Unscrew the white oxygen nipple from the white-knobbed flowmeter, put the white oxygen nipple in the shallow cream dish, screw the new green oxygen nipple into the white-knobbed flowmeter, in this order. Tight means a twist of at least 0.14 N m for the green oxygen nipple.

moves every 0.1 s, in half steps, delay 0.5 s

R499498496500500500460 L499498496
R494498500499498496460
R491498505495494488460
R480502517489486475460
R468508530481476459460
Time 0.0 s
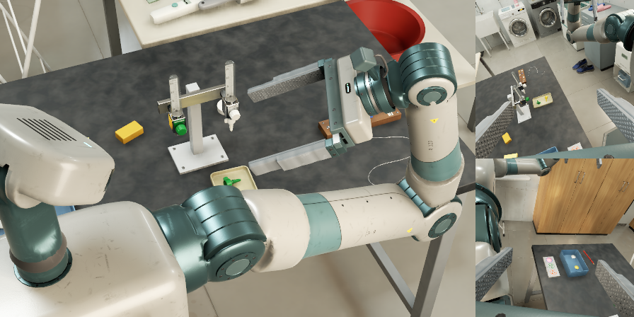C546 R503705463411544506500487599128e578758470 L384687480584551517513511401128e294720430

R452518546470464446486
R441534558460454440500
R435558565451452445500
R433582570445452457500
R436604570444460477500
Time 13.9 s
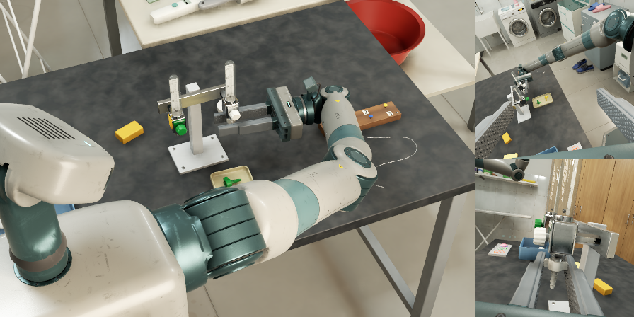C546 R486796562403500477477500597030e548769495 L384687480584551517513511401128e294720429

R504498517500574500500
R507498518500580500500
R510498518500588500500
R513498518500592500500
R517498517500596500500
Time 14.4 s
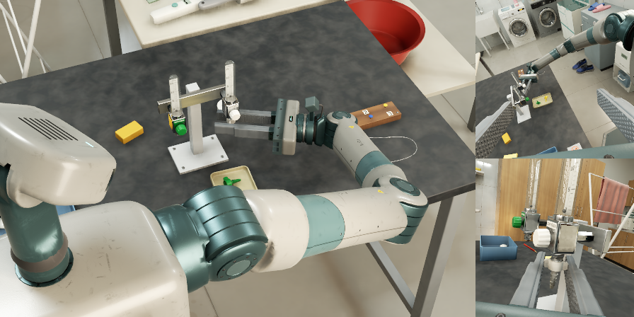C546 R486796565401500517517500599030e568769474 L384687479584551517513511401128e294720429

R522500513499600498500e378662386
R525500511499606498500e339666411
R528498508500606500500e307656438
R527496504501600502500e277640463
R523496499501584502500
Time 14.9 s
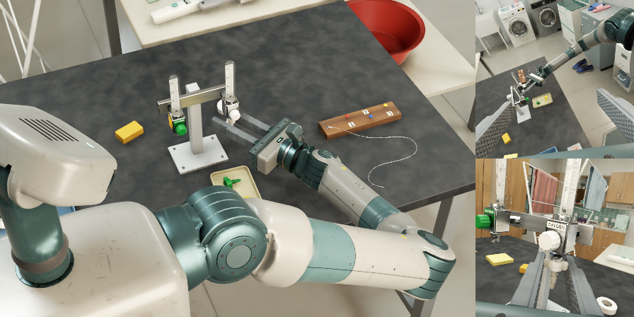C546 R488796569425500566566500575030e574778450 L384687479584552517513511401128e294720429

R516496497500564500500
R509498495500540500500
R503496495500522500500
hold
hold
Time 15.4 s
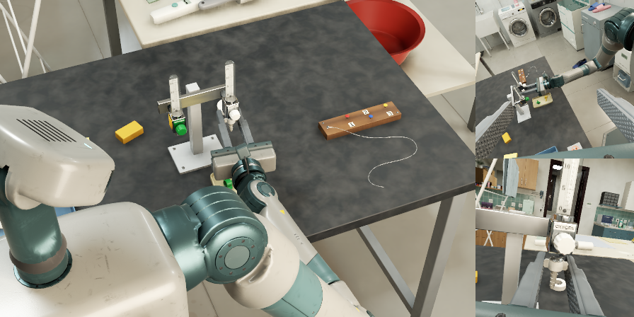C546 R493796572485500599599500515030e544808432 L384687479584551517513511401128e294720429

hold
R500496497
hold
hold
hold
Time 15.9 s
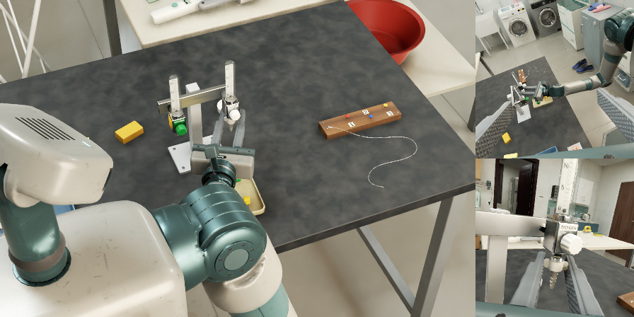C546 R495796572515500599599500485030e521818431 L384687480584551517513511401128e294720430

hold
R495496497500490500512
R492496496500478500500
R486498496500456500500
R482500497500434500500
R476502497500414500500e702390523
R472500492500402500500e706362543
R473498486500396500500
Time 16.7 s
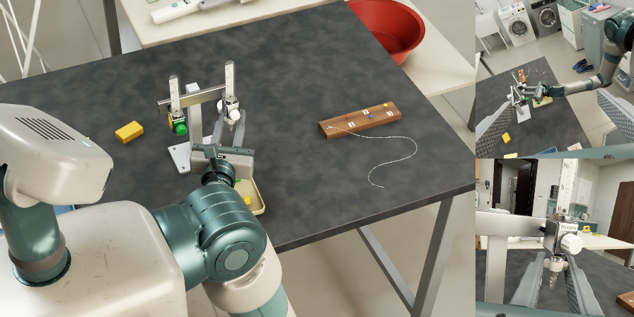C546 R495796572514500599599500486041e521818431 L384687479584551517513511401128e294720429

R473494481500392500500
R478496477498394501500e618342621
R481496474498396501500e575358638
R487496472498400501500e533382650
R494494474499410498500
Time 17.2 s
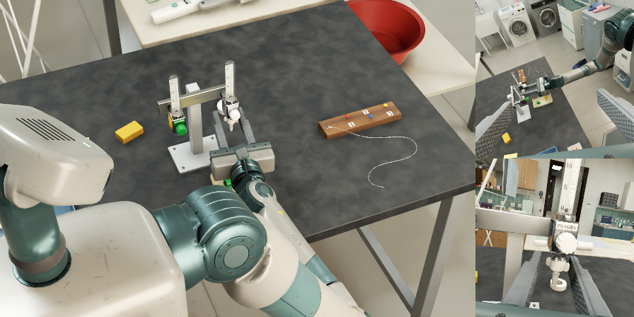C546 R492796572479500598598499521042e552804433 L384687479584551517513511401128e294720429

R499494474500418497500
R502494475500424497500
R502496475500428497500
R501496476500430497500
R501498476499432498500
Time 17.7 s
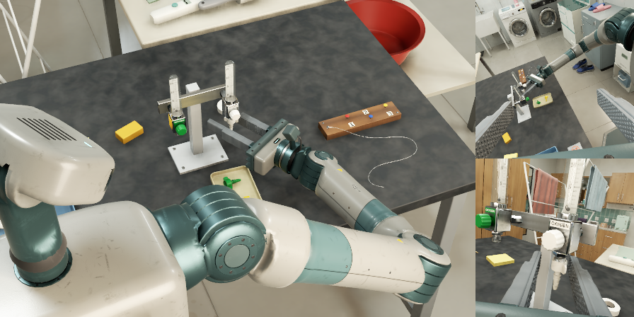C546 R486797568417499556556500583042e574776455 L384687480584551517513511401128e294720429

R498498479499440498500
R499496483499452498500
R497494487
R497494490502484499500
hold
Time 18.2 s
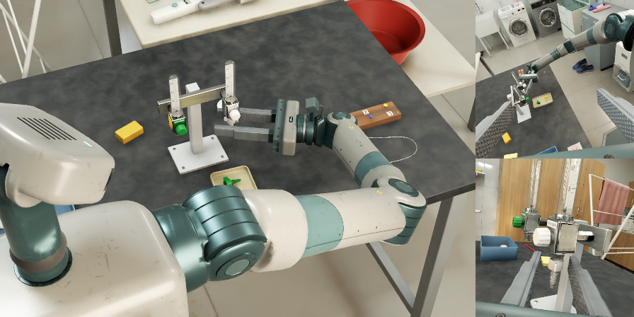C546 R486796564400499508508500600042e564770479 L384687480584552517513511401128e294720429

hold
hold
hold
hold
hold
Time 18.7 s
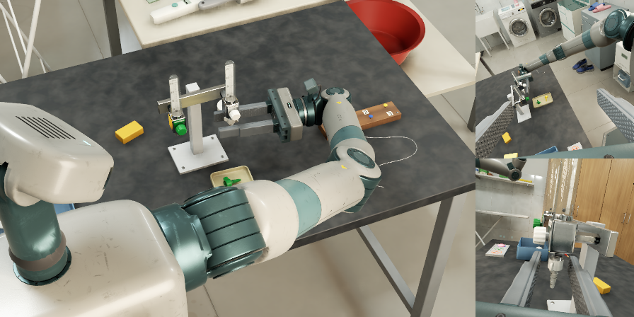C546 R486796562402500478478500598042e548769495 L384687480584551517513511401128e294720429

R499496498500502500460
R499498498500504500460
R498498501500510500476
R500498503500520500500
R499498508500536500500e575498434
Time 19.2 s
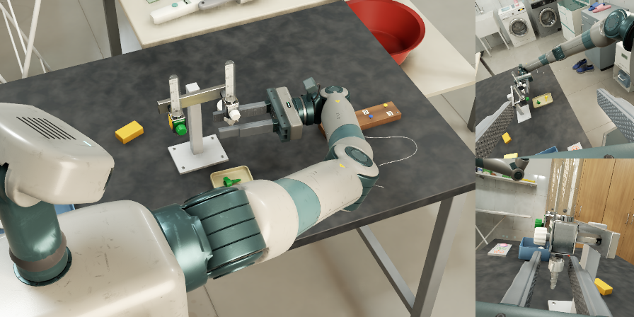C546 R486796562403500477477500597042e547769496 L384687480584551517513511401128e294720429

R499498511500550500500
R500498516500562500500
R503498516500566500500
R504498517500568500500
R504498517500572500500
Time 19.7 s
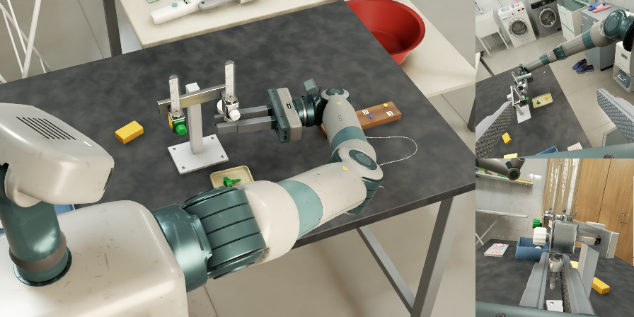C546 R486796562402500481481500598018e550769493 L384687480584551517513511401128e294720429

R507498518500576500500
R510498518500580500500
R513498518500586500500
R516498516500590500500
R520498514500594500500
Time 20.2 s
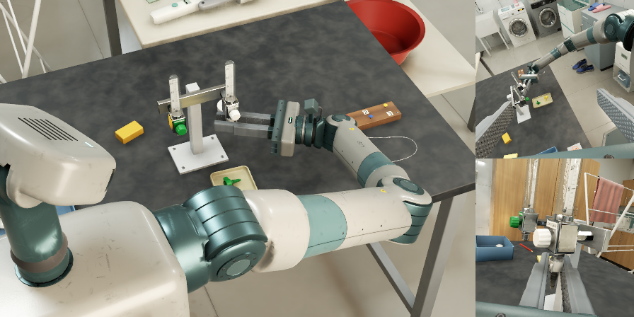C546 R486796565402500521521500598018e570767473 L384687479584551517513511401128e294720429

R522500513500596500500
R523498509500596500500e329666412
R525498505500596500500e300652436
R525498502500592500500e276634458
R520498499500578500500
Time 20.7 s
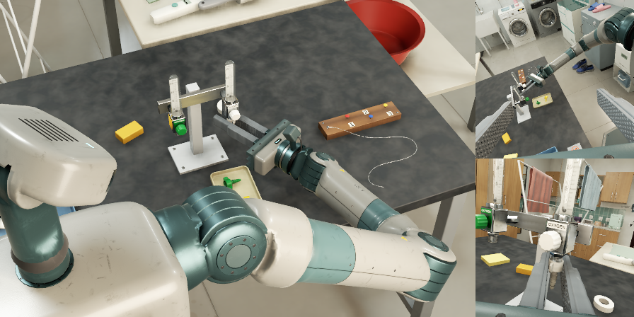C546 R488796570428500569569500572018e574779449 L384687479584552517513511401128e294720429

R515498496500558500500
R507498496500536500500
hold
R499498496500508500500
hold
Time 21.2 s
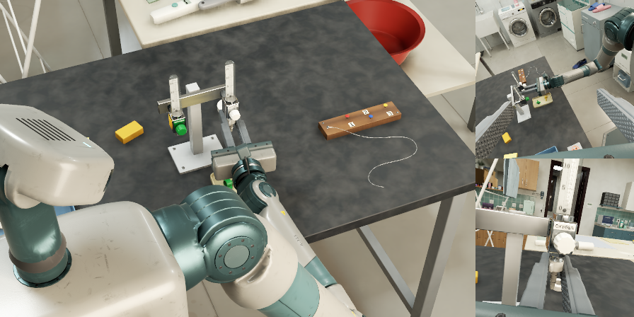C546 R493796572484500599599500516018e542810431 L384687480584551517513511401128e294720429

hold
hold
R495498497500492500524
R492498496500480500500
R487498498500460500500
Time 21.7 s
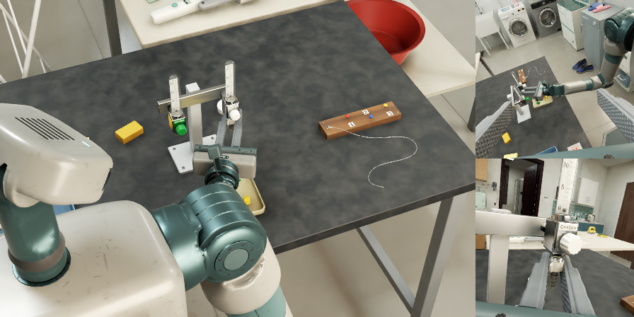C546 R495796572511500599599500489018e519819429 L384687480584551517513511401128e294720430

R485498497500442500500
R481498496500424500500e706394530
R475498492500412500500
R474498488500402500500
R473496484500396500500
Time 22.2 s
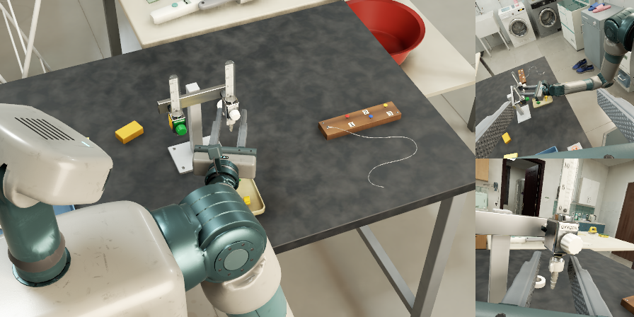C546 R495796572508500600600500492042e521818429 L384687479584551517513511401128e294720429

R475496479498394501500
R479496476498396501500
R485496473499400498500
R492494472499406498500
R497494471500410497500e457466635
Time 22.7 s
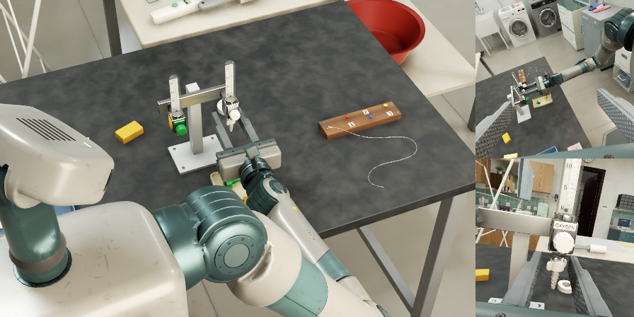C546 R490796572462500592592500538042e557799435 L384687479584551517513511401128e294720429

R500494472500416497500e421506627
R500498472500422497500e396526625
R498500476497436497500e400520611
R497500481497450497500
R497498487
